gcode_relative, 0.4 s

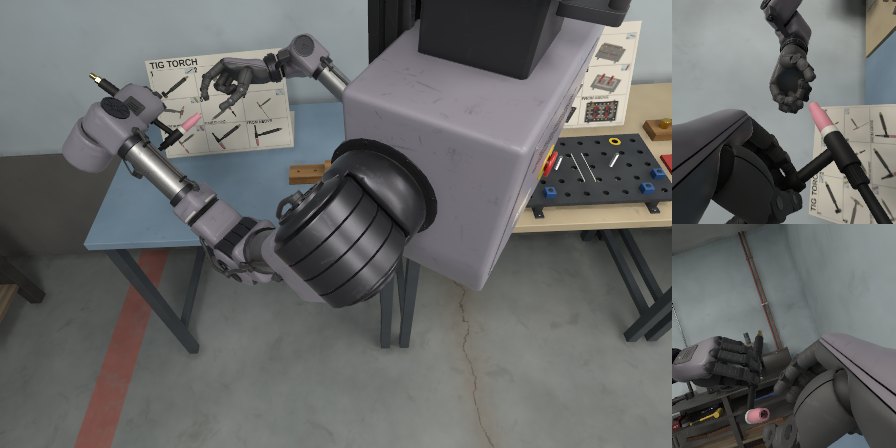R 602 -94 1241, 9 91 -41, 92 9 39, 31, tips 15 24 124, 22 69 126, 5 70 125, -11 40 66, -27 38 59. L 678 29 1250, 70 -37 -61, 17 92 -36, 14, tips 15 -31 124, 22 -60 126, 5 -60 125, -12 -59 122, -30 -55 109. Base. Camera -118 420 1803, 40 -49 -78, -83 -56 -7

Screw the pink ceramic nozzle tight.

T1 G91 G1 X-1.5 Y-2.4 Z0.0 A-0.2 B-0.4 C0.0 S30.6
T2 G91 G1 X-1.7 Y3.8 Z-2.7 A0.0 B0.0 C-0.5 S0.0
